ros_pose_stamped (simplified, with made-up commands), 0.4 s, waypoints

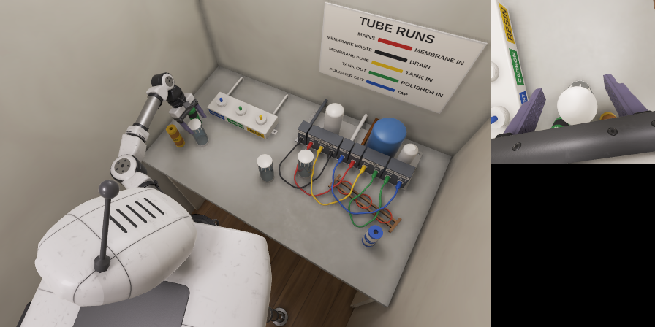R 764 225 984, -14 -36 -92, -93 36 0, 81. Base. Camera 105 -271 1993, 43 22 -87, 20 -97 -15
pose: {position: {x: 0.7642, y: 0.2246, z: 0.9837}, orientation: {x: 0.556, y: -0.808, z: 0.109, w: 0.161}}
gripper: {position: 0.0814}
base: {forward: 0.0000, left: 0.0000, turn_left: 0.000}

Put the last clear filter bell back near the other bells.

pose: {position: {x: 0.7715, y: 0.2395, z: 0.9827}, orientation: {x: 0.551, y: -0.813, z: 0.104, w: 0.158}}
base: {forward: -0.0001, left: 0.0000, turn_left: 0.000}
